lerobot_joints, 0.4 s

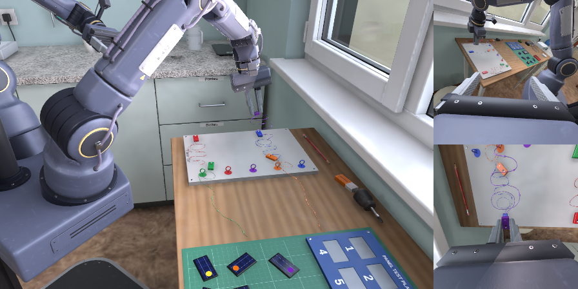R joints 7 40 7 80 -42 63 -27, 562 -303 96, 7 -21 -98, -71 68 -19, 15. L joints -4 15 -8 115 54 70 73, 378 52 249, -5 -93 -38, -95 -7 29, 110. Torso joints 482. Camera -228 -743 500, 69 51 -50, 60 -80 0
{"right_j1.pos": 6.8, "right_j2.pos": 39.5, "right_j3.pos": 7.4, "right_j4.pos": 80.2, "right_j5.pos": -42.3, "right_j6.pos": 62.6, "right_j7.pos": -26.5, "right_grip.pos": 13, "left_j1.pos": -4.1, "left_j2.pos": 15.1, "left_j3.pos": -7.6, "left_j4.pos": 115.0, "left_j5.pos": 54.1, "left_j6.pos": 69.7, "left_j7.pos": 73.3, "left_grip.pos": 100, "t1.pos": 481.7}

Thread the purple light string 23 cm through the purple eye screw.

{"right_j1.pos": 7.1, "right_j2.pos": 36.8, "right_j3.pos": 8.0, "right_j4.pos": 90.1, "right_j5.pos": -41.3, "right_j6.pos": 55.2, "right_j7.pos": -21.8, "right_grip.pos": 0, "left_j1.pos": -4.1, "left_j2.pos": 15.1, "left_j3.pos": -7.6, "left_j4.pos": 115.0, "left_j5.pos": 54.2, "left_j6.pos": 69.7, "left_j7.pos": 73.3, "left_grip.pos": 100, "t1.pos": 481.6}
